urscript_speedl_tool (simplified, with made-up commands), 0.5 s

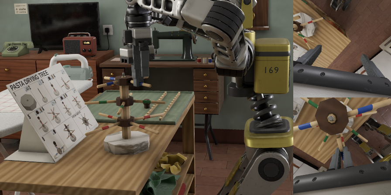R -41 342 1598, 0 100 0, 76 0 65, 9. L -26 256 1383, 0 100 0, 20 0 -98, 110. Base. Camera 1391, -1 24 97, 100 4 0

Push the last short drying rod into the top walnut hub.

right: speedl(in_tool([0.024, 0.000, 0.002, 0.00, -0.02, -0.02]), a=5)
right: rq_move(255)
left: speedl(in_tool([0.000, 0.000, 0.000, 0.00, 0.00, 0.00]), a=5)
left: rq_move(0)
set_base([0.000, 0.000, 0.000])
